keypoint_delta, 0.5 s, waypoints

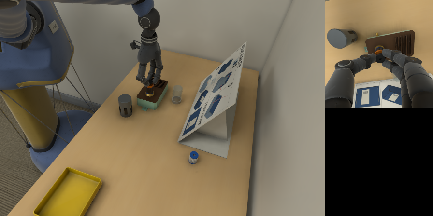R -30 565 752, 0 100 0, 57 0 82, 13, tips 0 -18 175, 15 17 177, -15 19 177. Base. Camera 686, 3 69 72, 100 -5 0

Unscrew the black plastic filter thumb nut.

R504498500525501509474501492t500521490i500482493m500482493 B500500500
